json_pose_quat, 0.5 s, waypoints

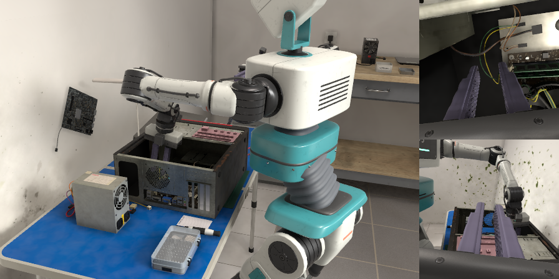R 445 -224 354, -23 97 0, 97 23 0, 16. L 519 147 56, 16 7 -98, -90 -40 -18, 31. Base. Camera -555 1032 739, 63 -68 -38, -73 -68 1
{"right": {"position": [0.445, -0.224, 0.354], "rotation": [0.554, -0.440, -0.553, -0.440], "gripper": 0.016}, "left": {"position": [0.519, 0.147, 0.056], "rotation": [0.075, -0.834, 0.544, -0.049], "gripper": 0.031}, "base": [0.000, 0.000, 0.000]}

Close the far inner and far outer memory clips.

{"right": {"position": [0.446, -0.224, 0.353], "rotation": [0.554, -0.438, -0.556, -0.438]}, "left": {"position": [0.517, 0.146, 0.057], "rotation": [0.070, -0.834, 0.545, -0.046], "gripper": 0.032}}
